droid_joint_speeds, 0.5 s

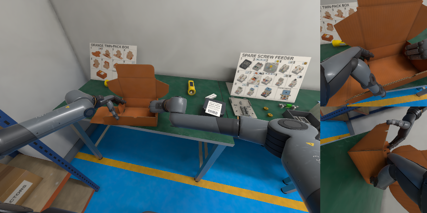R joints 70 34 -86 90 35 -25 -5, 640 111 843, 67 6 -74, -7 100 2, 6, tips 16 38 121, 25 61 123, 6 62 123, -14 62 121. L joints 6 80 -19 116 70 -36 53, 571 311 881, 8 -52 -85, -99 -14 -1, 96, tips 17 16 120, 29 -107 123, 6 -110 123, -18 -110 119. Torso joints 593. Base. Head 9 43. Camera 131 13 1353, 72 12 -68, 16 -99 0

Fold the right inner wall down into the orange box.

[0.00, 0.00, 0.00, 0.00, 0.00, 0.00, 0.00, 1.00, 0.004, 0.021, -0.008, -0.002, -0.015, -0.004, 0.000, -0.012, -0.003, 0.000, -0.003, -0.002, 0.00, 0.00, 0.00, 0.00, 0.00, 0.00, 0.00, 0.00, 0.000, 0.000, 0.000, 0.000, 0.000, 0.000, 0.000, 0.000, 0.000, 0.000, 0.002, 0.002, 0.000, 0.000, 0.000, 0.000, 0.00, 0.00]
